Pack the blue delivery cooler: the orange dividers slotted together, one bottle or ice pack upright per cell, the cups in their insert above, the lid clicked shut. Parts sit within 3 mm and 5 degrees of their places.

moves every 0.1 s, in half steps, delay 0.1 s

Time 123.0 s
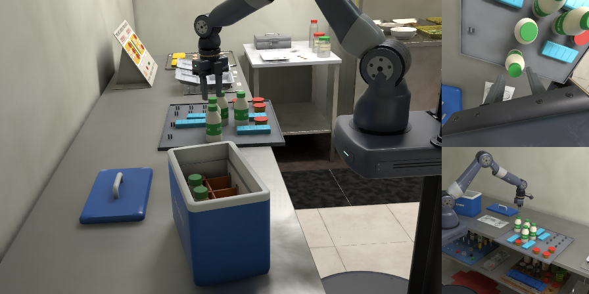C523 R491621626501600499583500556044e551516590

R504538493
R501544494
R500534498
R502522498
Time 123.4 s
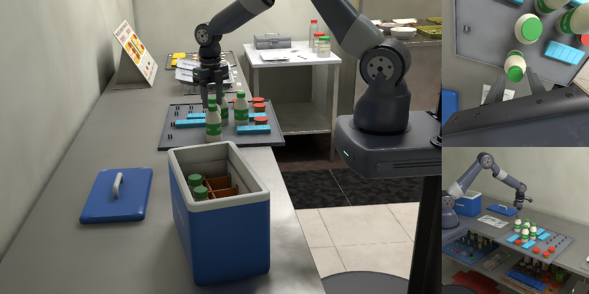C523 R491630625501600499583500556044e548519591

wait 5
R500498498
hold
hold
R502500498
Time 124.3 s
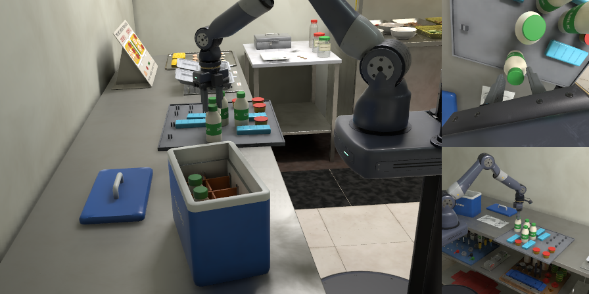C523 R491631624501600499583500556044e548519591

hold
R502498498500500500483
hold
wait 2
R502494500
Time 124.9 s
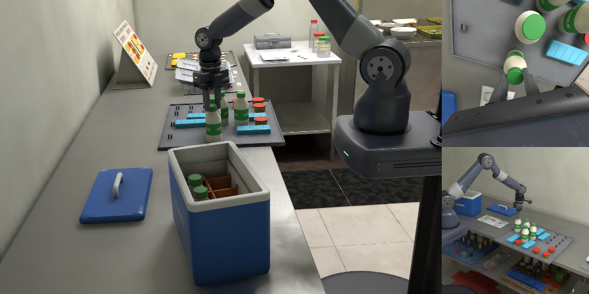C523 R491630624501600499583500556030e548519591

R501470494500496500500
R501442484500492500500
R501426455502486500500
R501424429500480500500
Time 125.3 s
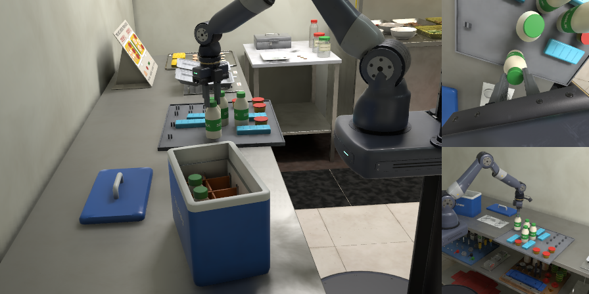C523 R491623622501600500580500559030e551514587

R499430410500478500500
R500440404500478500500
R501448398500478500500
R500452396500478502500
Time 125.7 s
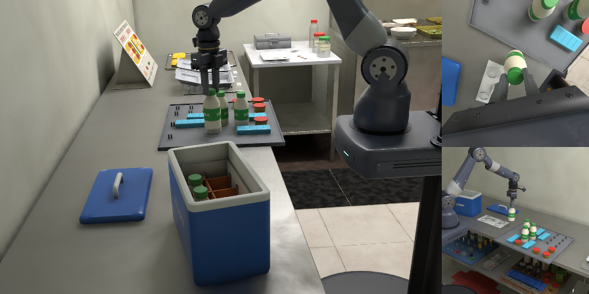C523 R490609603501600500570499572030e558505575

R498456395498480500500
R500458396498480500500
R498460393500480500500
R500462394500480500500
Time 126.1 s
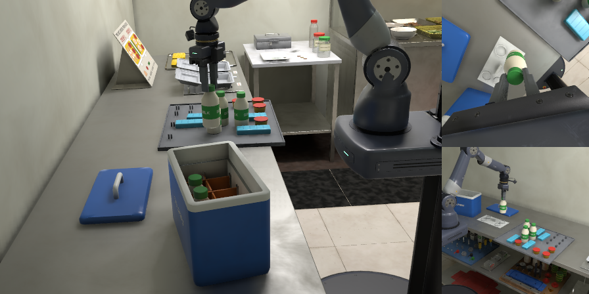C523 R490600580501600500558499582030e563500564

R500464396498480500500
R500464394498480502500
R500466394500480502500
R501466392500480500500
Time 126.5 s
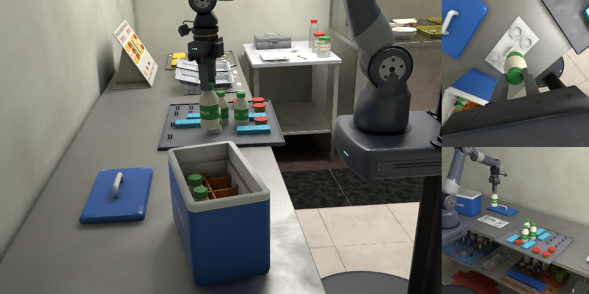C523 R490593557500600500545500589030e567498556

R499468391498482500500
R498470395498482500500
R498470393498480500500
R500470394500480500500
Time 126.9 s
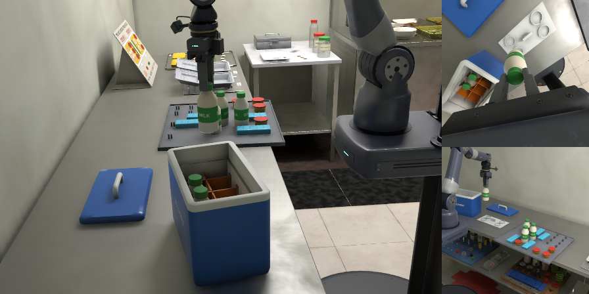C523 R489586534501600500531500595030e566499548

R500470394500480502500
R501472392498480502500
R500474394498480500500
R501476392500480500500
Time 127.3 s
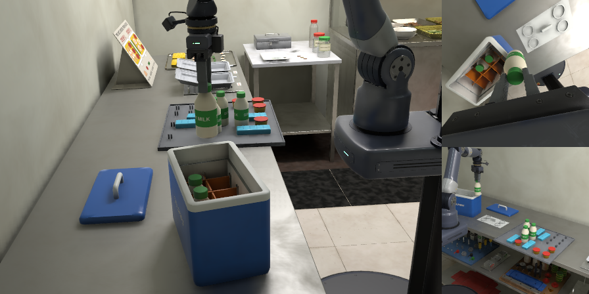C523 R489581510500600500517500599030e564502540

R499476389500478500500
R500480394498478500500
R501484392498478500500
R500490394498478502500
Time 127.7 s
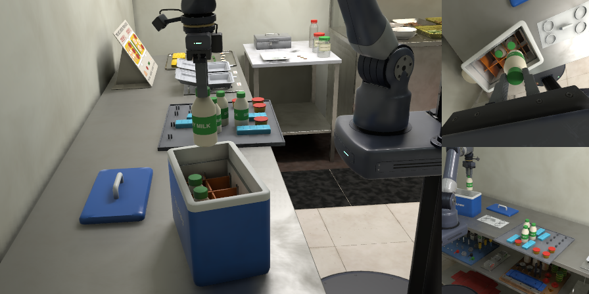C523 R488576486501600500501500600030e559508528

R499500391500474502500
R499510400500474500500
R501526429498478500500
R503534460498484500500
